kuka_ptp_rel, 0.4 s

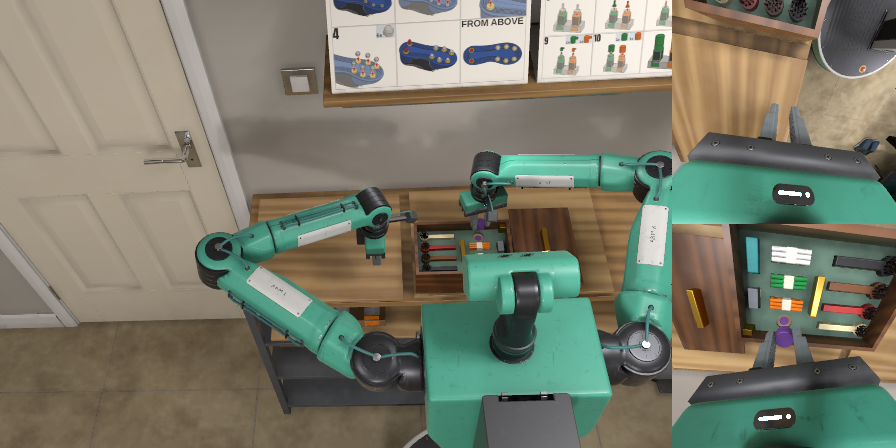R joints 102 20 -103 99 -81 79 62, 555 -21 145, 0 0 -100, -25 97 0, 26. L joints 108 58 -107 127 96 -83 -24, 456 251 156, 0 0 -100, -100 1 0, 17. Torso joints 589. Base. Camera -534 214 1637, 59 8 -80, 1 -100 -9

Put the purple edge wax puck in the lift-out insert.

R: PTP_REL {A1 -2.85, A2 -0.23, A3 -1.88, A4 0.23, A5 -3.37, A6 -2.70, A7 1.33}
R: GRIP(15.9)
